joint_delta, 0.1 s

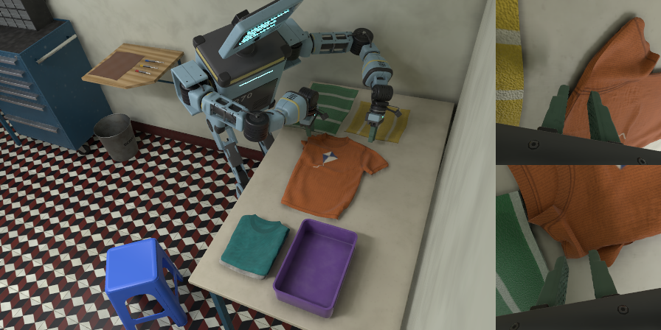R joints 107 -15 -100 92 -99 80 -102, 301 170 839, -3 5 -100, 49 -87 -6, 27. L joints 95 71 -86 100 -82 53 51, 507 352 829, 22 -40 -89, 43 -78 46, 25. Torso joints 413. Base. Camera 1479 -698 2118, -65 29 -70, 52 84 -13

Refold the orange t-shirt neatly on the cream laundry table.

R517522530523517509530500 L548488503496505594469500 B500500500
